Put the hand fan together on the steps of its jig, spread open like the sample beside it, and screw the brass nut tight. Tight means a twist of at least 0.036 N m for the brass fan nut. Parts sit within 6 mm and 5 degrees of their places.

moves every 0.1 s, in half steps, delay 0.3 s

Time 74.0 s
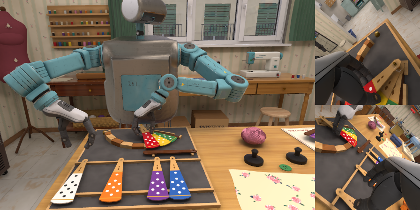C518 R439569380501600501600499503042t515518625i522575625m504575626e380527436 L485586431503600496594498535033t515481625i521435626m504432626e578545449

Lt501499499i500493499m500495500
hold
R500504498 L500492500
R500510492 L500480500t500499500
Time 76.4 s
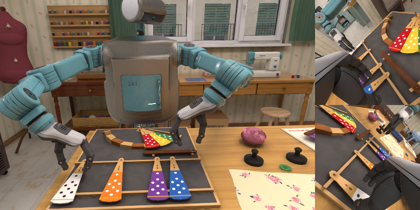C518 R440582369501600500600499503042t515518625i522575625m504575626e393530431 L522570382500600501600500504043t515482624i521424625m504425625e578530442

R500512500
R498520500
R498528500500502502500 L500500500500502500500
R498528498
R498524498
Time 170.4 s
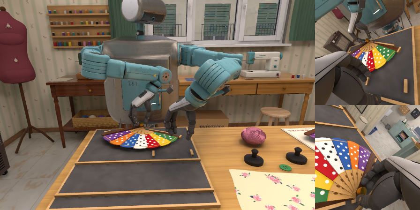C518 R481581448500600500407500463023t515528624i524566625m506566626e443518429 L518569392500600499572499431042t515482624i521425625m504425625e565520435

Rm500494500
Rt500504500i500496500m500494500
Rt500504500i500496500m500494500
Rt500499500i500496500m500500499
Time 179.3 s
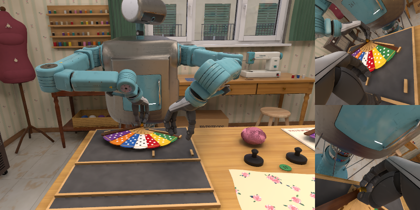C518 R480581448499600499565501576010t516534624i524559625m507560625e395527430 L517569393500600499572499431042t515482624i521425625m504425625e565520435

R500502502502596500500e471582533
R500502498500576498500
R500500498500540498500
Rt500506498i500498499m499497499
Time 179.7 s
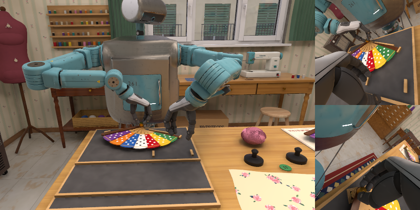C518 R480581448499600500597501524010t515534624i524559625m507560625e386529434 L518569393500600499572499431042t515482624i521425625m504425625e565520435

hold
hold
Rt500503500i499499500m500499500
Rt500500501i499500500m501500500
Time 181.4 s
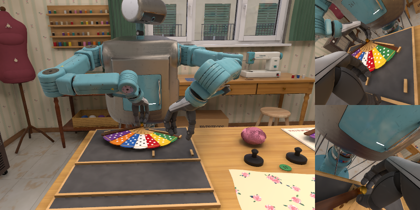C518 R480582447500600500524500597022t515528624i524565625m507565625e408533428 L518569392500600499572499431042t515482624i521425625m504425625e565520435

R500500502498390500500e588472502
R500502502500390500500
R502500500500392500500e568476509
R502500500500392500500
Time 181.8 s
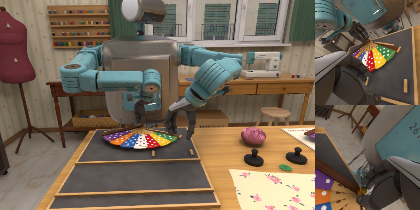C518 R480581448500600500446500584023t515528624i524566625m507565625e428527427 L518569393500600499572499431042t515482624i521425625m504425625e565520435

R500500500498390500500
R500500502498390500500e532474507
R500500502500392500500
R500500500500420500500
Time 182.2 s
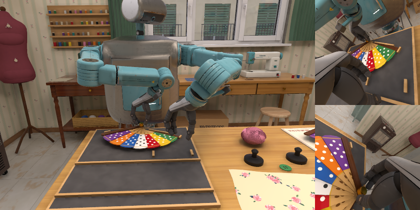C518 R481581447500600500402500519023t515528624i524566625m507565625e440523429 L518569393500600499572499431042t515482624i521425625m504425625e565520435

R500500500500464500500
R500500500500492500500
hold
hold
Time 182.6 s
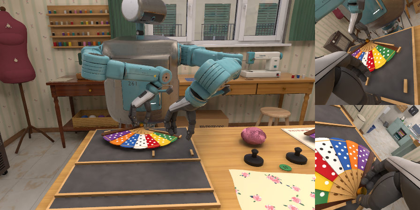C518 R480581448500600499407500463023t515528624i524566625m507565625e443519429 L517569393500600499572499431042t515482624i521425625m504425625e565520435

Rt500505500i500496500m500495500
hold
Ri500496500m500495500
Rt500504500i500496500m500495500
Rt500499500i500496500m500499500
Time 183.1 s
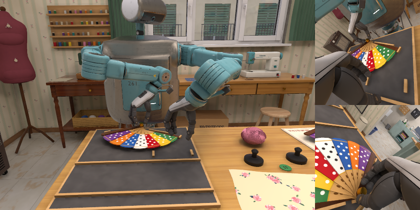C518 R480581448500600499407500463018t515530624i524564625m507563625e443519429 L517569393500600499572499431042t515482624i521425625m504425625e565520435

Ri500496500m500500499
Ri500495500
Rt500505499i499500500m500497499
Rt501509498i499498499m500495499
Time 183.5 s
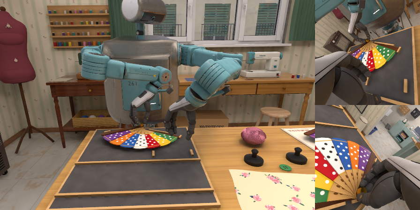C518 R480581448500600500407500463014t515531625i524559625m507561626e443519429 L517569393500600499572499431042t515482624i521425625m504425625e565520435

Rt501508498i499499499
Ri500497498
Rt500507498m499495498
R500502500500528500500
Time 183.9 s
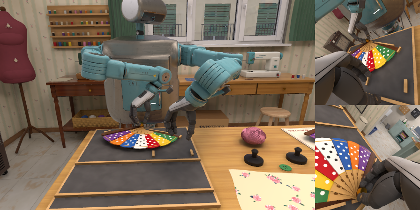C518 R480581448500600500407500463012t515533624i524559625m507560626e443519429 L518569392500600499572499431042t515482624i521425625m504425625e565520435

R500502500500572500500i499498500
R500502500502600500500t500507498e484522496
R500502500502608500500t500508498i499497499m500494498
R500502498500610500500t500509498i499496499
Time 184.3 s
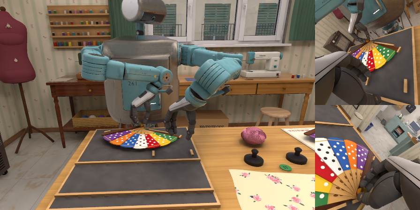C518 R480581448500600499401500486011t515533624i524558625m506560625e442521429 L518569393500600499572499431042t515482624i521425625m504425625e565520435

R500502498500610500500e450520491
R500502500500610500500m500493497
R500502500500612500500e426516493
R500504498500612500500t499504499i500498499m500495498
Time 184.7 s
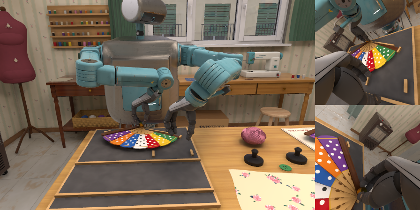C518 R480581448500600500421500561010t515534624i524558625m506560626e434525428 L517569393500600499572499431042t515482624i521425625m504425625e565520435

R500504498500610500500e408512498
R500502498500610498500
R500502498500610498500
R500502498500612500500e400498518
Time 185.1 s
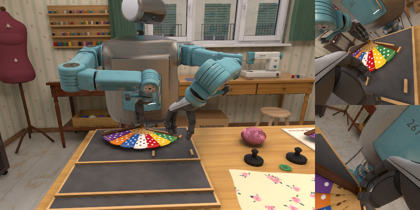C518 R480581448499600500480500598011t515533624i524558625m507560625e422528426 L517569393500600499572499431042t515482624i521425625m504425625e565520435

R500502500500612500500
R498502500500606498500
R498502500500600498500
R500502500500596498500e448510523
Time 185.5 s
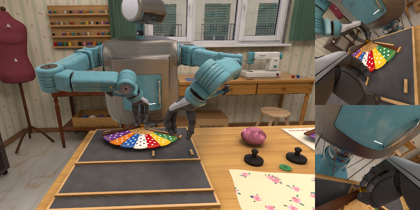C518 R480581448499600499565501576011t515533624i524558625m507560625e397528429 L518569393500600499572499431042t515482624i521425625m504425625e565520435

R500502502500594498500t499506498e461558531
R498502500500590498500e479584534
R498500498500560498500
hold
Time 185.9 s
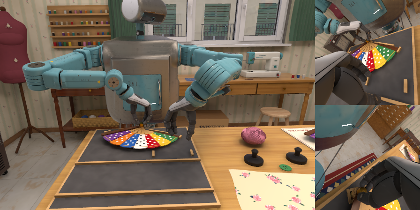C518 R480581448499600500599501515011t515533624i524558625m507560625e386532435 L518569393500600499572499431042t515482624i521425625m504425625e565520435

hold
hold
Rt500504499i500499500m500496499
R500500500t500501500m500499500
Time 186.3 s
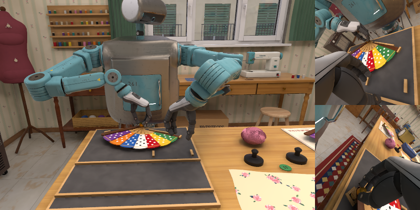C518 R480581448500600500599500489011t515534624i524558625m507560626e385539437 L518569393500600499572499431042t515482624i521425625m504425625e565520435

Rt500499500i500501500m500501500
R500502500500494500500t500499500i500501500
R500502500500460502500t500498500i500502500m500502500
R500502500500424502500t500497500i500503500m500502500
R500500498500406500500t500496500i500504500m500504500
R500500498500400498500i500504500
R500500500500396500500i500502500
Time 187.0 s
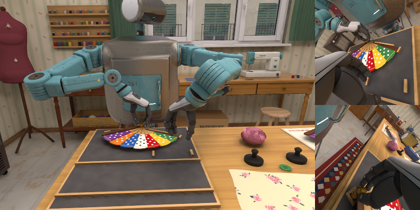C518 R480582448499600500600501509015t515532624i524560625m507562626e386535435 L517569393500600499572499431042t515482624i521425625m504425625e565520435

R502500500500392500500i500501500
R502500500500390500500i500501500
R502500500500390500500e598490478
R502500500500390500500e600476482
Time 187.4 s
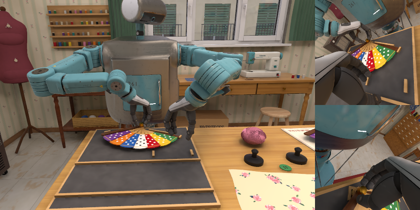C518 R480582447499600499568501574021t515528624i524564625m507565626e398533430 L517569392500600499572499431042t515482624i521425625m504425625e565520435

R502500502500390500500i499501500
R500500502500392500500e594476496
R500500500498392500500e588468500
R500500500498390500500
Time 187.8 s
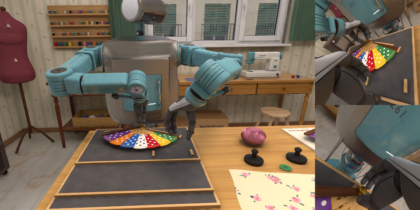C518 R480582447500600500493500600022t515528624i524565625m507566626e419531427 L518569392500600499572499431042t515482624i521425625m504425625e565520435

R502500500498390500500e568478509
R502500500500392500500
R500500502500392500500
R500500502500392500500e532474507
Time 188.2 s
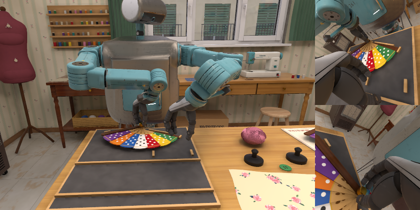C518 R480582448500600500423500564022t515528624i523566625m507566626e435525428 L518569393500600499572499431042t515482624i521425625m504425625e565520435

R500500500500392500500
R500500500500418500500
R500500502500462500500
hold
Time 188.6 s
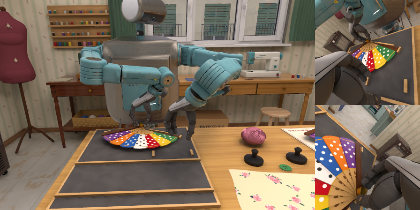C518 R481581448500600500401500489022t515528624i523566625m507566626e442520429 L518569392500600499572499431042t515482624i521425625m504425625e565520435

hold
Rt501503500i500498500m500496499
Rt501505500i500496500m500494499
Rm500494500
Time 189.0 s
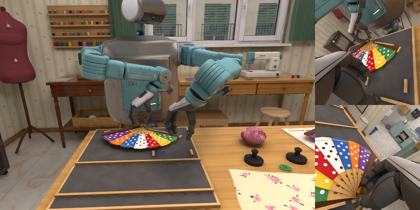C518 R480581448500600500407500463022t515528624i523566625m507566626e443519429 L518569392500600499572499431042t515482624i521425625m504425625e565520435

Rt500504500i500496500m500495500
Rt500499500i500496500m500501500
Ri500496500
Rt500501500i501500500m500498499
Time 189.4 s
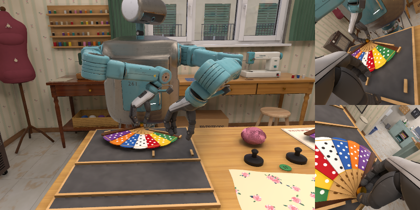C518 R480581448500600500407500463014t515532624i523562625m507560626e443519429 L517569393500600499572499431042t515482624i521425625m504425625e565520435

Rt500506499i500499499m499495499
Rt500507498i499499499
Ri499498499
hold
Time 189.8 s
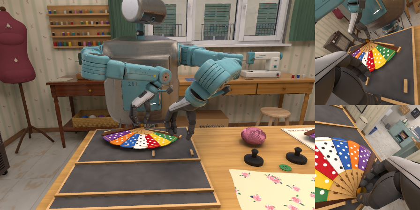C518 R480581448500600500407500463013t515532624i524560625m507560625e443519429 L518569392500600499572499431042t515482624i521425625m504425625e565520435

R500502500t500506498i500497499m500496498
R500502500500510500500
R500502500500548500500
R500502498500588500500t500507498i499497499e490520498
